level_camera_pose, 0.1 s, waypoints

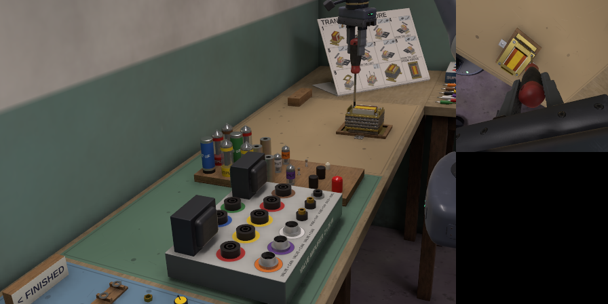R 354 294 1479, 1 100 1, -46 -1 89, 32. Base. Camera 1329, -2 37 93, 100 7 0
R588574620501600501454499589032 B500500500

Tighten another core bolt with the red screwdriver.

R588574620501600500481500598024 B500501500
